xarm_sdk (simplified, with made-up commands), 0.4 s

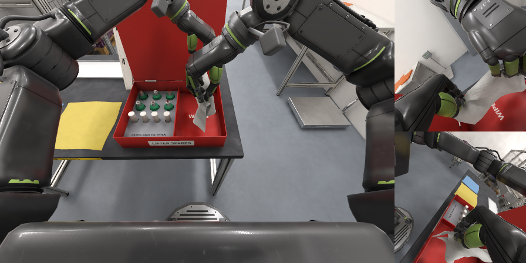R 385 -16 215, -1 1 -100, 1 100 1, 0, tips 15 38 125, 22 51 126, 5 51 126, -12 47 122, -28 49 110. L 539 -15 215, 0 0 -100, 0 100 0, 0, tips 17 -45 121, 18 -56 127, 3 -43 123, -12 -47 122, -28 -49 109. Base. Head 0 55. Camera 96 -3 471, 57 0 -82, 0 -100 0
right.set_servo_cartesian([385.2, -16.4, 215.3, 179.5, -0.3, 179.5])
right.set_gripper_position(0)
right.move_thumb(14.6, 37.8, 125.1)
right.move_index(21.9, 50.6, 125.8)
right.move_middle(4.9, 50.8, 125.5)
right.move_ring(-12.0, 46.7, 121.9)
right.move_little(-27.8, 48.8, 109.5)
left.set_servo_cartesian([538.9, -15.3, 214.7, -179.8, 0.1, -179.9])
left.set_gripper_position(0)
left.move_thumb(16.7, -45.0, 121.4)
left.move_index(18.0, -55.8, 126.7)
left.move_middle(3.4, -43.3, 123.2)
left.move_ring(-12.4, -46.9, 121.6)
left.move_little(-27.7, -49.2, 109.3)
base.move(0.0, 0.0, 0.0)
head.move(0.0, 55.1)

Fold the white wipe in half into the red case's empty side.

right.set_servo_cartesian([385.2, -15.0, 215.3, 179.6, -0.3, 179.6])
right.move_thumb(19.3, 70.6, 109.4)
right.move_index(18.8, 31.4, 117.0)
right.move_middle(4.7, 42.0, 121.1)
right.move_ring(-12.0, 46.5, 121.8)
right.move_little(-27.8, 48.7, 109.5)
left.set_servo_cartesian([538.9, -13.8, 214.7, -179.7, 0.1, -179.9])
left.move_thumb(18.6, -64.7, 111.3)
left.move_index(19.7, -34.6, 117.8)
left.move_middle(4.6, -38.7, 120.4)
left.move_ring(-12.4, -47.4, 121.5)
left.move_little(-27.6, -49.2, 109.3)
base.move(0.9, -65.4, 0.0)
head.move(0.1, 55.0)
